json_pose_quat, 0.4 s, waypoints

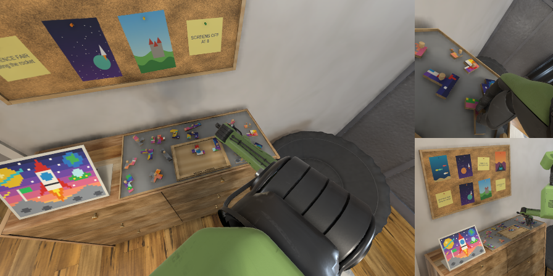R 346 -472 33, -1 -2 -100, -34 -94 3, 4, tips 15 37 124, 24 54 126, 6 57 125, -10 40 65. Base. Head -40 52. Camera 108 -49 712, 47 -39 -79, -64 -77 0
{"arm": {"position": [0.346, -0.472, 0.033], "rotation": [0.012, 0.985, -0.174, -0.004], "gripper": 0.004, "thumb": [0.015, 0.037, 0.124], "index": [0.024, 0.054, 0.126], "middle": [0.006, 0.057, 0.125], "ring": [-0.010, 0.040, 0.065]}, "base": [0.000, 0.000, 0.000], "head": [-0.696, 0.908]}

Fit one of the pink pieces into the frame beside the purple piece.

{"arm": {"position": [0.346, -0.471, 0.038], "rotation": [0.014, 0.985, -0.174, -0.005], "gripper": 0.000, "thumb": [0.016, 0.041, 0.123], "index": [0.023, 0.054, 0.125], "middle": [0.006, 0.056, 0.124], "ring": [-0.010, 0.040, 0.064]}}
